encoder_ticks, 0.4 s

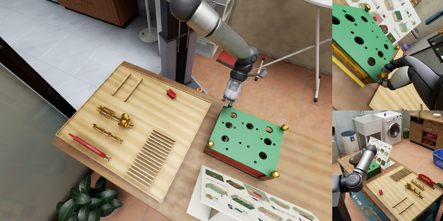R joints 112 29 43 98 72 74 -50, 533 -172 129, 0 0 -100, 52 -85 0, 17, tips 13 22 104, 21 51 106, 5 53 105, -9 36 47. Torso joints 827. Base. Camera 725 -581 748, -43 23 -88, 51 86 -3
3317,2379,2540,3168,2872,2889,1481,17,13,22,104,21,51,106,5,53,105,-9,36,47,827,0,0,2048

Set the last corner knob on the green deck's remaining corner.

3305,2374,2536,3162,2864,2882,1489,3,15,40,99,19,42,103,5,46,102,-9,36,47,827,0,0,2048
